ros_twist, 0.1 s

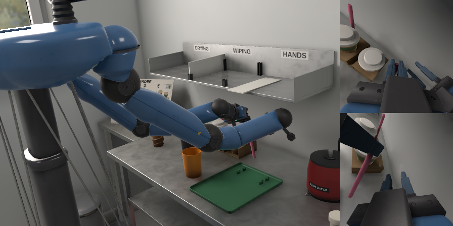R 778 -171 164, 53 72 -45, 73 -12 67, 28. L 721 -100 188, 85 18 -50, 38 -86 33, 11. Base. Camera -349 -1077 724, 54 78 -31, 80 -59 -10

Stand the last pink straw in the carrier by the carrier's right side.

right_twist: {linear: {x: 0.000, y: 0.000, z: 0.000}, angular: {x: 0.00, y: 0.00, z: 0.00}}
right_gripper: {position: 0.028}
left_twist: {linear: {x: 0.077, y: 0.016, z: 0.064}, angular: {x: 0.52, y: -0.37, z: -0.40}}
left_gripper: {position: 0.008}
cmd_vel: {linear: {x: 0.000, y: 0.000}, angular: {z: 0.00}}
